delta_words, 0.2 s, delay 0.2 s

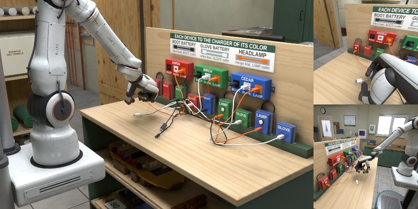R -104 482 1595, -29 88 38, 74 -5 68, 12, tips 24 43 155, 24 91 157, 9 61 106, -14 57 94, -30 55 85. Base. Camera 570, -1 30 95, 100 2 0

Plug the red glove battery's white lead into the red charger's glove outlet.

R right 19 down 23 away 25 tipnear 2 ccw 16 tipright 2 close 1t500500500i500500500m500501501r500500499l500500500 B500500500
